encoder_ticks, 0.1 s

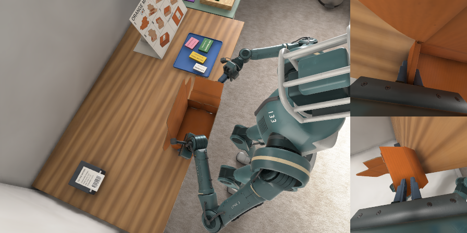R joints -21 55 -3 119 127 -41 11, 360 -184 91, 39 90 -20, -18 -14 -97, 12. L joints 30 43 -49 124 31 -92 59, 424 182 26, 41 1 -91, 3 -100 1, 9. Torso joints 374. Base. Camera 266 474 1171, 20 -35 -91, -93 -37 -6
1808,2678,2010,3399,3494,1579,2177,12,2394,2534,1485,3456,2403,996,2722,9,374,0,0,2048

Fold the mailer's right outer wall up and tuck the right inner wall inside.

1868,2656,1969,3423,3430,1610,2146,19,2382,2536,1475,3450,2382,1016,2722,8,373,0,0,2048
